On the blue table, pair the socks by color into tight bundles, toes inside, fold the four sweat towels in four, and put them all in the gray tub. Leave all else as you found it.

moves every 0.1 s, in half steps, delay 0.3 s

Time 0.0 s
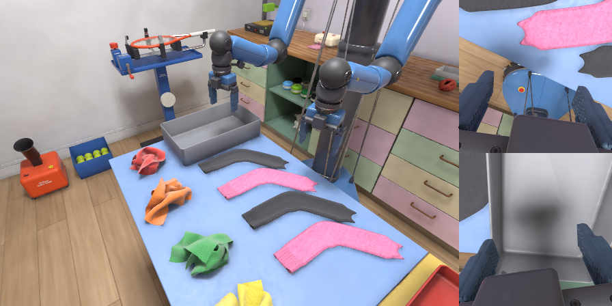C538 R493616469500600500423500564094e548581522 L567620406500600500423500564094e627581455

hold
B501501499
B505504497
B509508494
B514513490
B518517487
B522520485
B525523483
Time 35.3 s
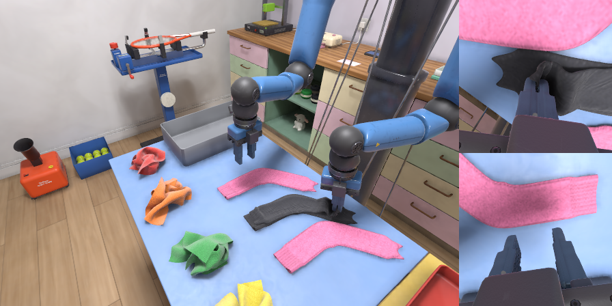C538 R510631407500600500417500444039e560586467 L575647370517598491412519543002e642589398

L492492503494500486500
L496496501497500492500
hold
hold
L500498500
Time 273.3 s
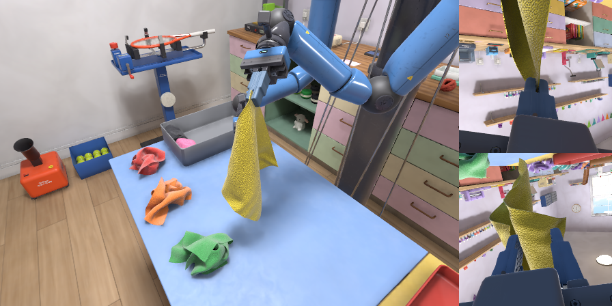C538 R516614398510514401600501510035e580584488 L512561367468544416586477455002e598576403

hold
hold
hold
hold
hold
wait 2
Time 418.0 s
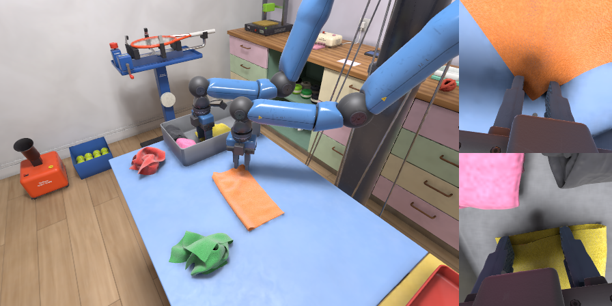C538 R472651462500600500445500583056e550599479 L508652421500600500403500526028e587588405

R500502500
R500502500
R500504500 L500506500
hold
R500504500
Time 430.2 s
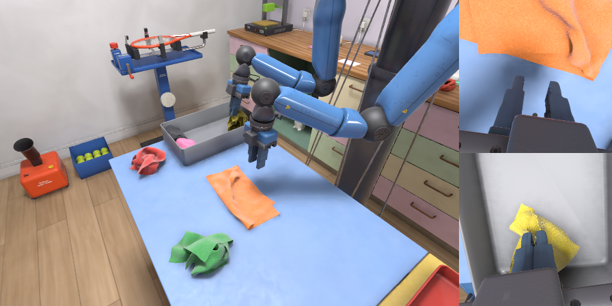C538 R501631480477596483440500580004e590602484 L521630397492600495446500584028e602597397

L529496464497528503500
L526496467497526503500
L524498473499522501500
L518498478499518501500
L510500487
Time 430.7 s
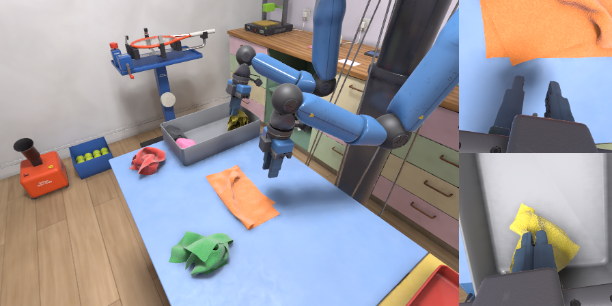C538 R501631480477596483440500580004e590602484 L530628385487599497477500597028e612600394

hold
L500500500500500500500
hold
L500500500500500500503
L499508496499496504500
L498516493496490510506
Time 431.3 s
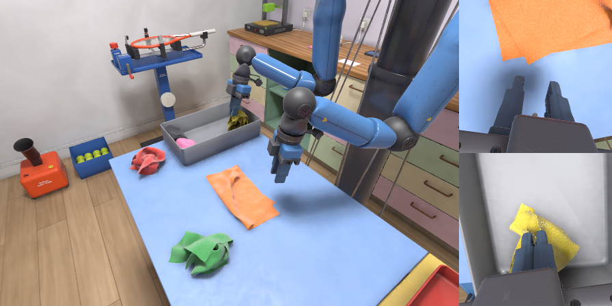C538 R501631480477596483440500580004e590602484 L533628382486599498485500599028e614600393

L500522489495486514500
L498524487495486517503
L497526486493484519500
L497528486493482519503
L497530486493484519500
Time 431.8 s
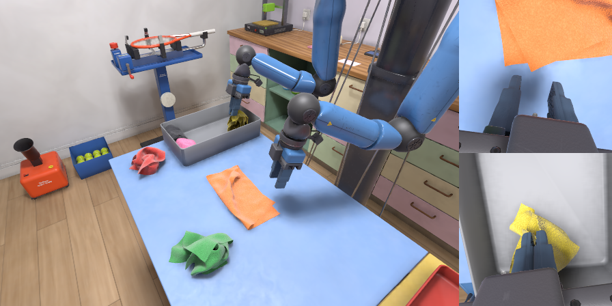C538 R501631480477596483440500580004e590602484 L532634380475597492474501597037e621602394

L497530486493484519503
L497528486495484517500
L498526487495484517503
L498522487495486517500
L498518490496490513500
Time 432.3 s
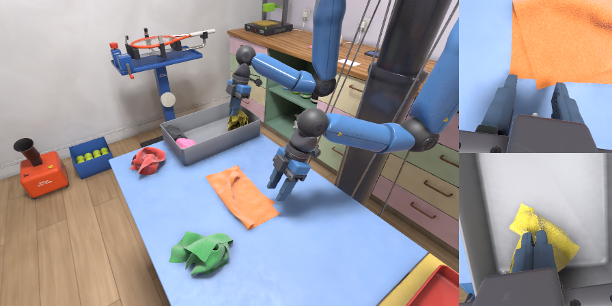C538 R501631480477596483440500580004e590602484 L531642376462590481459501591046e631603395

L500510494497494506500
hold
hold
L499506501
L500512500500500503500
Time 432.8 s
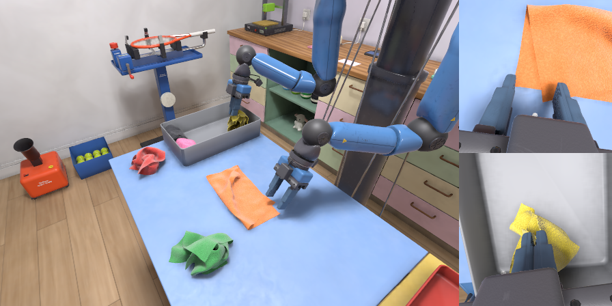C538 R501631480477596483440500580004e590602484 L531645374457587476452500588046e635603396

L500516500
L500518500
L500516500
L500514500
hold
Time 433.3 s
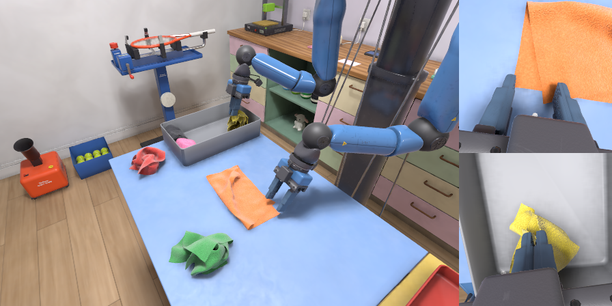C538 R501631480477596483440500580004e590602484 L531649374456586476452500588046e636603396

L500502500
hold
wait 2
L500502500
hold
L500504500
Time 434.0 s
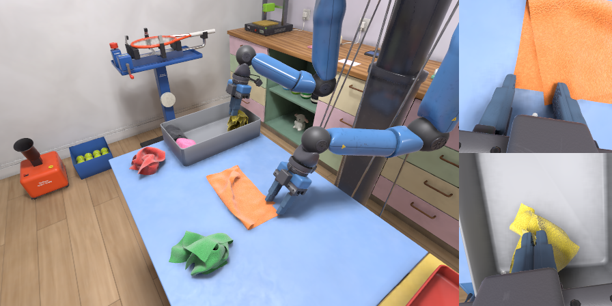C538 R501631480477596483440500580004e590602484 L531651374456586476452500588046e636603396

hold
L500504500
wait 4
L500504500500500500497
L501504499
L503504497499500499492
L501504496
R500500500 L503506494499500499497
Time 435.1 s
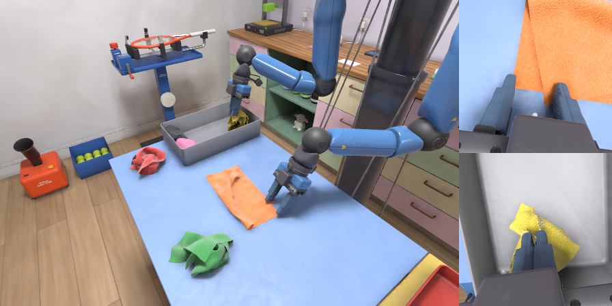C538 R501631480477596483440500580004e590602484 L531651374455586477452499588045e637603396

L504504493
L506504494500500497496
L504506496
L503506494500498500496
L504504493
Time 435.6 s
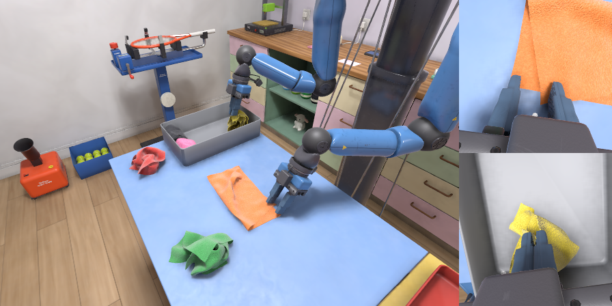C538 R501631480477596483440500580004e590602484 L531651373455586476453500588031e637603396

L506504494499500499496
L504506496
L504506496500500497496
L506506494
L506506494499500499496
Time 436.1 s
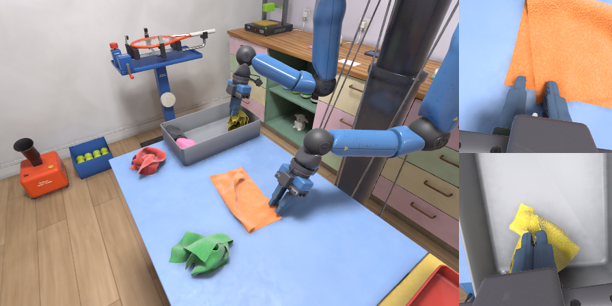C538 R501631480477596483440500580004e590602484 L531651372455586476452500588023e637603396

L504506496500500500500
L504506496500500500496
L506506494
L506506494500500497497
L504506493
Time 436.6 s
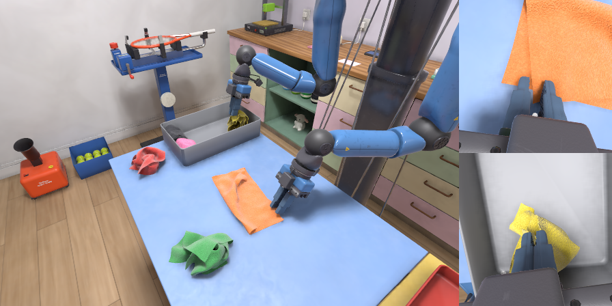C538 R501631480477596483440500580004e590602484 L532651371455586476453499588012e638603396

L504506493500500497497
hold
L504506496
L506506494
L506504494500498500500
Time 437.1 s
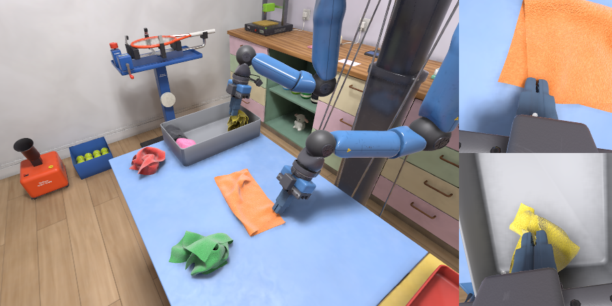C538 R501631480477596483440500580004e590602484 L533651370455586476453500588001e638603396

hold
L503506497
hold
hold
hold
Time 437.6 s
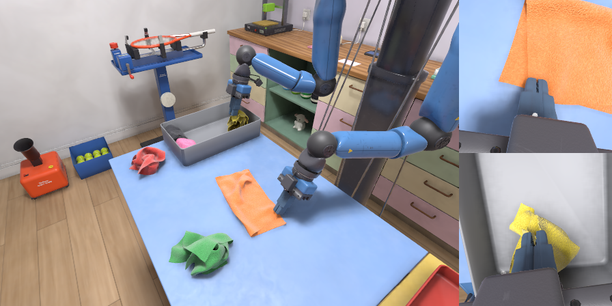C538 R501631480477596483440500580004e590602484 L533651369455586476452499588001e638603396

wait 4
L503504497
L503500497500502497500
L501496496
L500490494499502499500
L500486494
L500486494500502500500
L500488497501504499500
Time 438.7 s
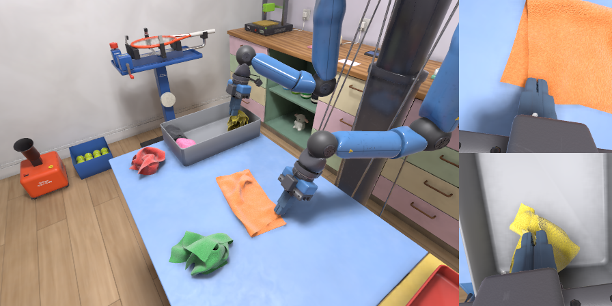C538 R501631480477596483440500580004e590602484 L533650368456587476454500589000e638603396

hold
hold
hold
L499500504501498496508
L496500510503496491513
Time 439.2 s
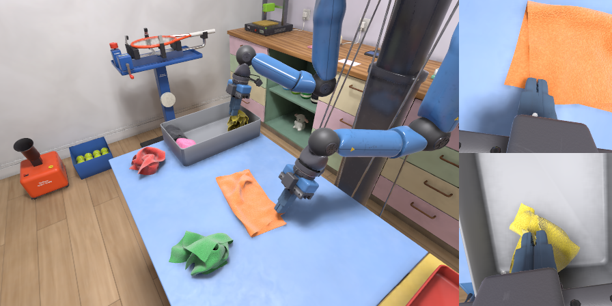C538 R501631480477596483440500580004e590602484 L533648367456587478455500589000e637603396

L493500513505496489500
L493500516507498487515
L493500516507498487500
L495500514507496490506
L496502510505498491500
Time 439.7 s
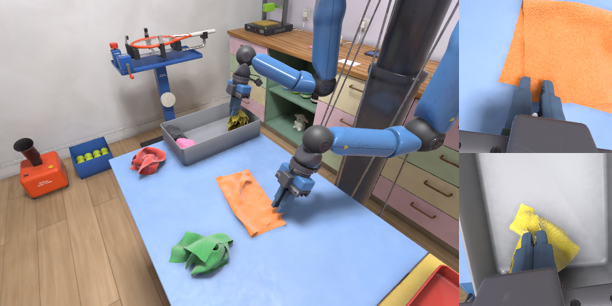C538 R501631480477596483440500580004e590602484 L532648370464591480453501588019e632603395

L499502507503498494500
L500506503
L500512500
L501512499
L500510500
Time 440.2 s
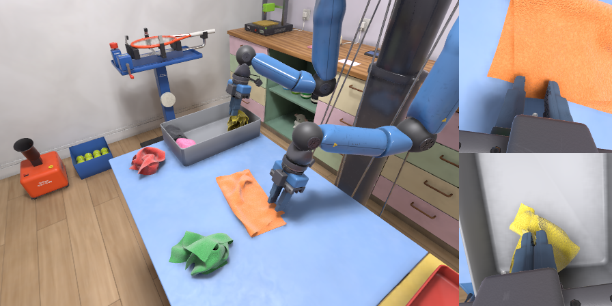C538 R501631480477596483440500580004e590602484 L531649373470594483451501587025e627603395

L500506500
hold
L500500500
hold
L500500500
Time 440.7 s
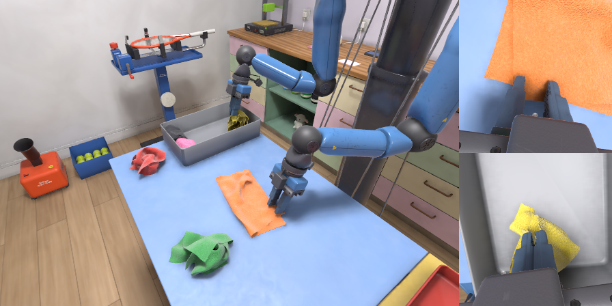C538 R501631480477596483440500580004e590602484 L531651372470594483451500587025e628603395

L500502500
L500504500
L500506500
L500506500
L500508500
hold
L500506500
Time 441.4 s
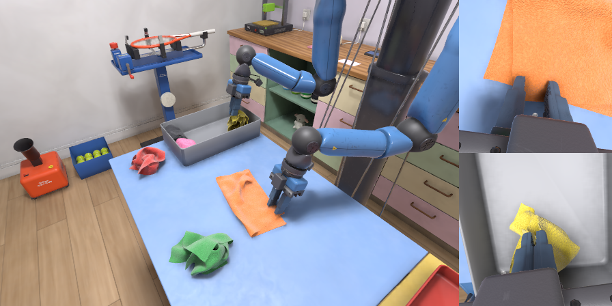C538 R501631480477596483440500580004e590602484 L531652372470594483451500587025e627603395

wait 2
L500506500500500500497
hold
L500506500501502499493
hold
L503506500499500499497
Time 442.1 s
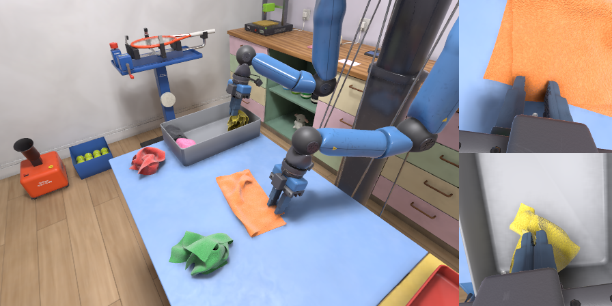C538 R501631480477596483440500580004e590602484 L531652373470594483451500587022e628603395

hold
L501506499500500500497
hold
L503506500501500499497
hold
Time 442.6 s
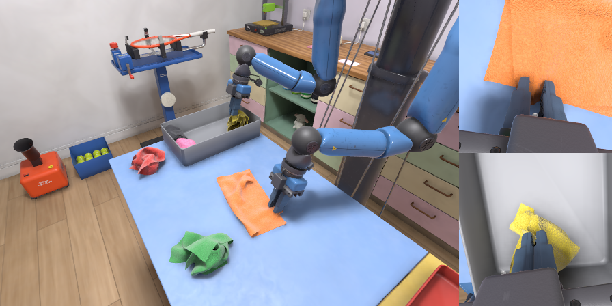C538 R501631480477596483440500580004e590602484 L531652373470594483452500588013e627603395

L501506499499500499497
hold
L501506501500500500497
hold
hold
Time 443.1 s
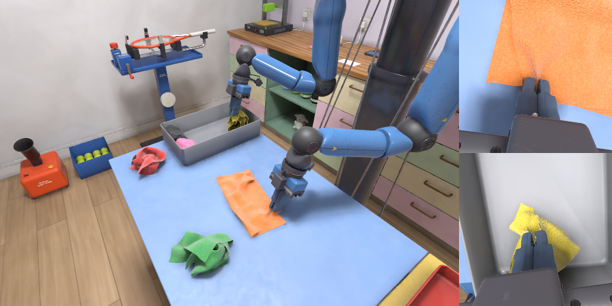C538 R501631480477596483440500580004e590602484 L531652372470594483452501588005e627603395

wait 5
L499496499
L497492497501502499500
L496486496501502499500
L496480496501502499500
L496478496501504499500
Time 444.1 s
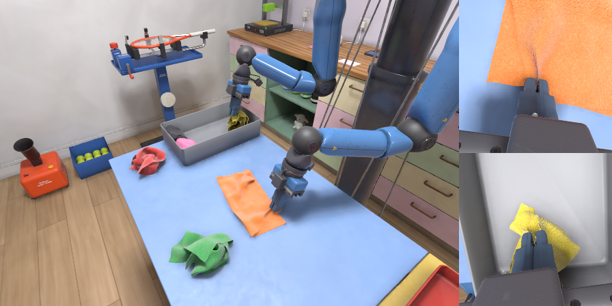C538 R501631480477596483440500580004e590602484 L531651372470594483452500588002e627603394

L497480494500504500500
L498480490500504500500
L498482487500506500500
L501482484500506500500
L503484483500506500500
